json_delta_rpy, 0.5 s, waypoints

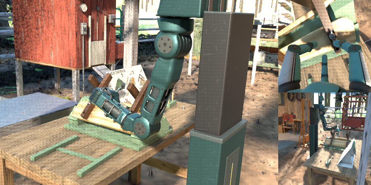R 479 -205 150, 2 -71 -71, -58 57 -58, 50, tips 0 -31 152, 32 18 153, -27 16 152. Base. Camera -494 1002 641, 56 -79 -25, -81 -59 4

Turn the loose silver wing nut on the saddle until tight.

{"arm": {"position": {"x": 0.3, "y": -32.6, "z": 13.1}, "rotation": {"roll": 0.0, "pitch": -0.1, "yaw": -0.1}, "grip": 0.31, "thumb": {"thumb_x": 0.0, "thumb_y": -0.1, "thumb_z": 0.0}, "index": {"index_x": -5.0, "index_y": -2.6, "index_z": -0.6}, "middle": {"middle_x": 0.6, "middle_y": -0.4, "middle_z": 0.0}}, "base": {"forward": 0.1, "left": 0.0, "turn_left": 0.0}}
